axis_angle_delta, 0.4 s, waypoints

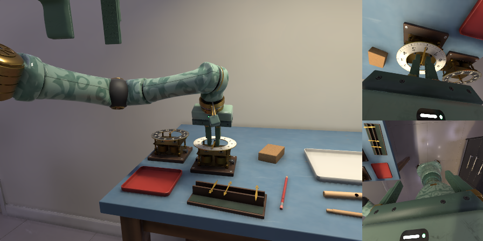R 410 43 382, 0 0 -100, 0 -100 0, 110. L 544 502 95, 3 33 -94, -99 16 2, 14. Camera 539 -232 352, -12 96 -25, 99 12 -4

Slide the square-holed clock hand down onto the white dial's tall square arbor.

right position: 0.0 0.0 0.0
left position: -0.1 -0.8 4.4; rotation: -0.47 0.17 0.87 0.2
